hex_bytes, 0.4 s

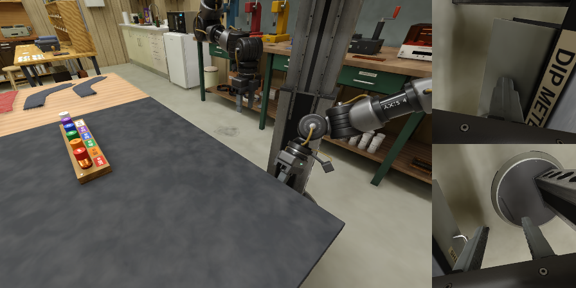R 107 327 720, 0 100 0, 77 0 63, 50. L 166 452 397, -45 81 -37, -63 -58 -52, 0. Base. Camera 1189, -1 57 82, 100 2 0

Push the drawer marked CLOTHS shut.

8008008008008008008B47EF6E9512A337447BEA90800800800
